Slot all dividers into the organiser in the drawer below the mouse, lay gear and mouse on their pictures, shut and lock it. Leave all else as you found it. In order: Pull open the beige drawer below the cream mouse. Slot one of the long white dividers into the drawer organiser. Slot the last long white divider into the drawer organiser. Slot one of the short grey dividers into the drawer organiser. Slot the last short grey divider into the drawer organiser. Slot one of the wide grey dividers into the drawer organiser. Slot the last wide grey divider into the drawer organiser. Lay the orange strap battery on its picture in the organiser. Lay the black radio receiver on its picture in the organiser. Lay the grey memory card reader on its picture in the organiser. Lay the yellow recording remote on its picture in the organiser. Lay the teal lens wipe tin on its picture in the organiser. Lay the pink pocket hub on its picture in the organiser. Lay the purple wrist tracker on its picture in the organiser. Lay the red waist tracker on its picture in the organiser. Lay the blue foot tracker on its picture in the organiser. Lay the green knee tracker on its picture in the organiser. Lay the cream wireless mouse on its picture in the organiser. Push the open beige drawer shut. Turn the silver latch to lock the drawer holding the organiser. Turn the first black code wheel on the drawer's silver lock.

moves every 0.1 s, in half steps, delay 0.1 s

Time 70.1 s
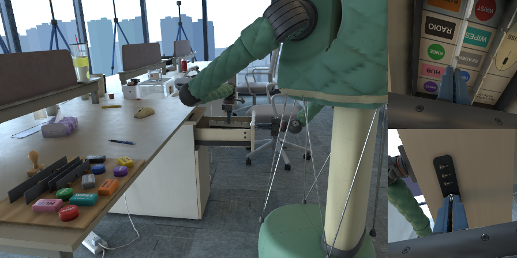C516 R590629684402500520500600500004e735552713 L550629710495600501481500402002e495558598

L501516498
L503512499
L505506497
L506502496
L506500496501500498500
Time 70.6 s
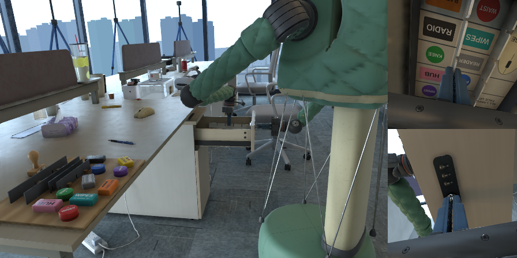C516 R590629684402500520500600500004e735552713 L550633709495600501481500402002e496560598

L505500497
L503504499500500494500
L501512498501500492500
L498518499500500494500
L498524499
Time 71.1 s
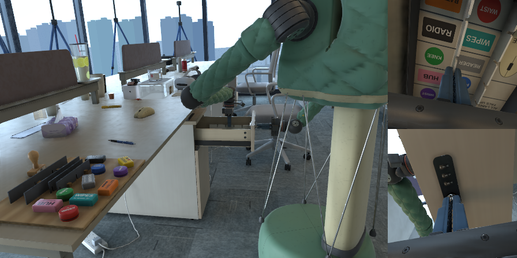C516 R590629684402500520500600500004e735552713 L550636710500600501480501402002e497562596

L499528497499500497500
L499528497e513508506
L499516497
L501504498
hold
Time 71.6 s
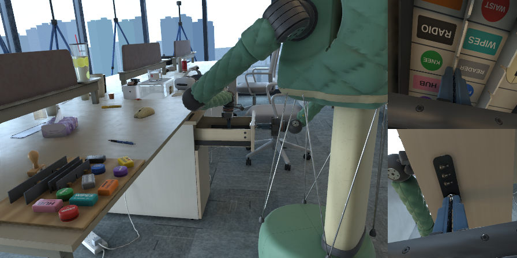C516 R590629684402500520500600500004e735552713 L550641710500600500480500402002e498563596

hold
L501498498500500500512
hold
hold
hold
L501484498
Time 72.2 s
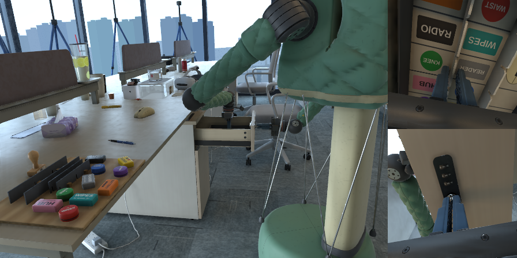C516 R590629684402500520500600500004e735552713 L550642710500600500480500402014e499563596

L501464498
L494436485500502500500
L484412461500508500500e454466478
L469404428501514498500e434462451
L457410401499520497500e424460426
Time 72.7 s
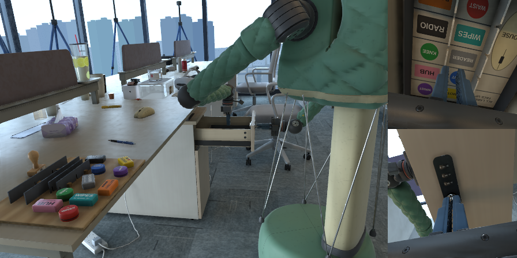C516 R590629684402500520500600500004e735552713 L548628705500600500477500403014e493559594

L449426382499520497500e424466407
L445434376499520497500e427464397
L443442373499522497500e431464390
L446448372497522497500e438460389
L443450369497522497500e443458382
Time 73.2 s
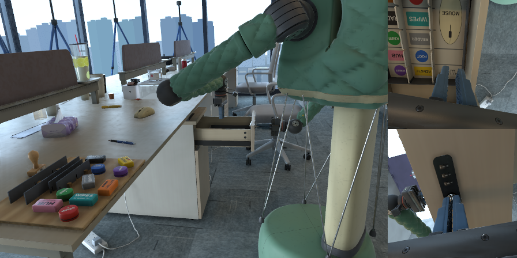C516 R590629684402500520500600500004e735551713 L535610675502600500459501409014e473549568

L441452368497522497500e449454375
L439454368497522497500e457452372
L439456368497522497500e464448368
L439458368498522499500e470444363
L438460365498522499500e479442360
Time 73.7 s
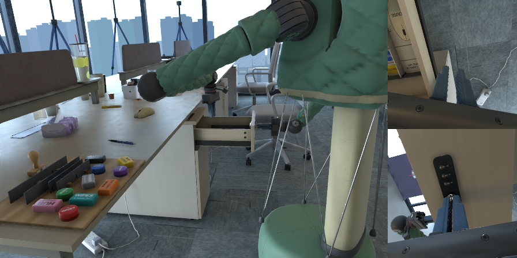C516 R590629684402500520500600500004e735551713 L519599642504600498442501418014e460537535

L439462368497520497500e488440359
L436464365497520497500e499436352
L436464369498522499500
L435466366498522499500
L436468369496522499500
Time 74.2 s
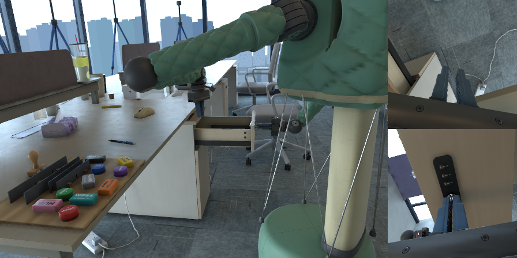C516 R590629684402500520500600500004e735551713 L501589605505600496426500432014e459518489

L434468368496520499500
L434468368496522499500
L434470368498522499500
L434472368498522499500
L436474371496520499500
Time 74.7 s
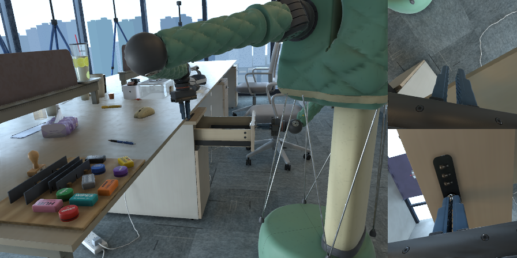C516 R590629684402500520500600500004e735551713 L484581571504600493415500448014e473500452

L433474368496520499500
L434476370496520499500
L433476368498522499500
L433478372498522499500
L431478371498522499500e575454432
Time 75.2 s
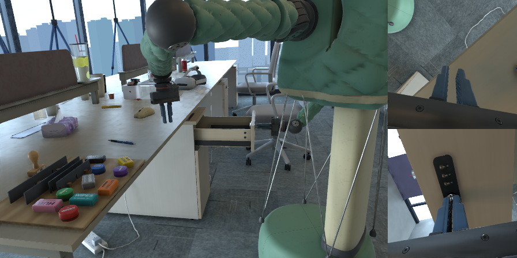C516 R590629684402500520500600500004e735551713 L467576537504599490407501464014e495482427

L431480371496522501500e572464444
L431482371496520501500
L431484371496520501500
L429486373497522501500
L428486375498522499500e547476472
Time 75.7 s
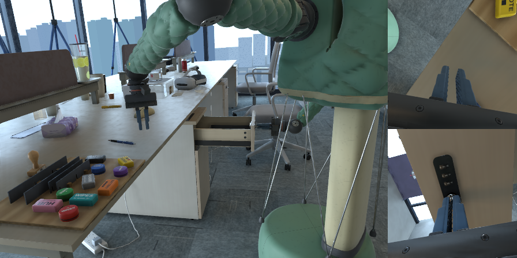C516 R590629684402500520500600500004e735551713 L448572504503599487402500483014e513472414

L429488373498522499500e539484479
L425490371497522501500e530488485
L425494371497522501500e523488489
L424496373496522501500e513496494
L425498378497520503500
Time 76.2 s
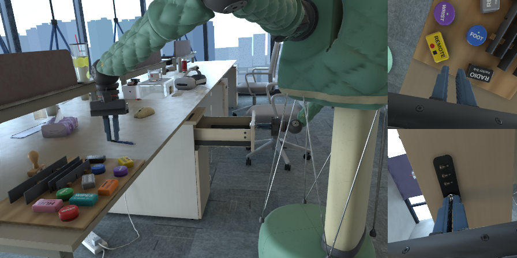C516 R590629684402500520500600500004e735551713 L428571471501599486400501502014e521468409

L421502377497520503500
L427504385497520501500
L433506404497518501500e482510509
L450506430497514501500e483518507
L467504455497508501500e483516507
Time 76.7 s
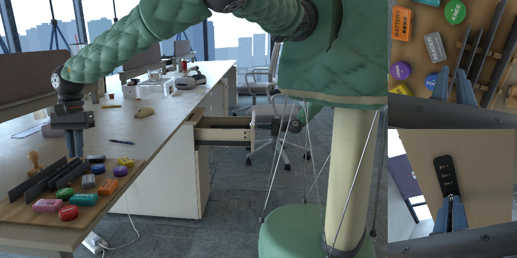C516 R590629684402500520500600500004e735552713 L411573444498599484402501517014e520469410

L483500475497504501500
hold
L502496501499502502500
hold
hold
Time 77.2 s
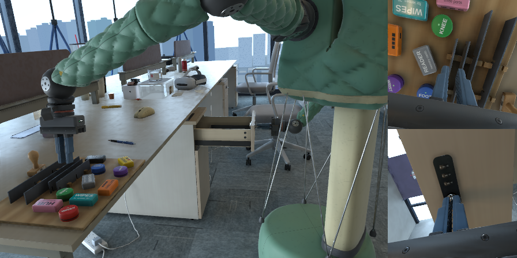C516 R590629684402500520500600500004e735551713 L408573441497599483402500520014e519470410

L503506503507500498500
L504518506516500497500
L504530508522500497500
L506536508524500498500
L504538508517500499500
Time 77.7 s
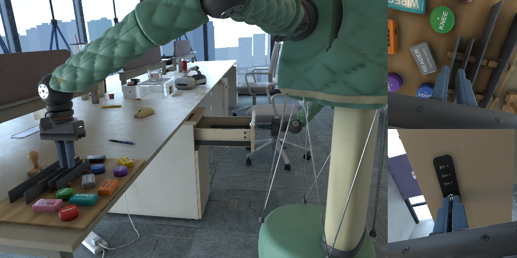C516 R590629684402500520500600500004e735551713 L409580443499600497402500520014e518471411

L503534503
L504520501
hold
L503496499500500500500
hold
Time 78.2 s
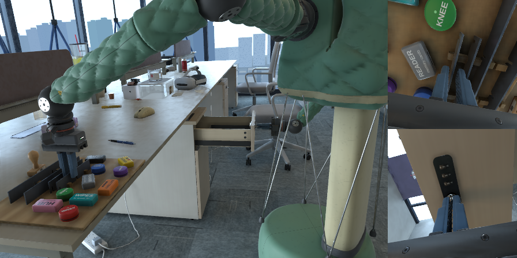C516 R590629684402500520500600500004e735551713 L409585443499600500402499520014e517472411

L502496501500500500486
hold
hold
hold
L502492501
L502474501
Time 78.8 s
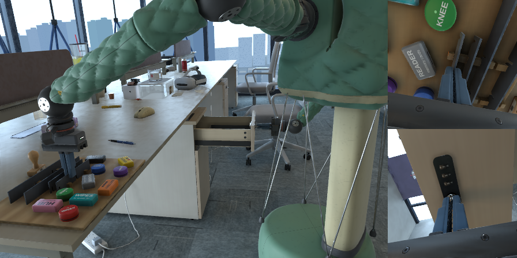C516 R590629684402500520500600500004e735551713 L409585443500600500402500520002e517472411

L505450504
L520422523
L538412551
L561430582e535486484
L580462609e525492489
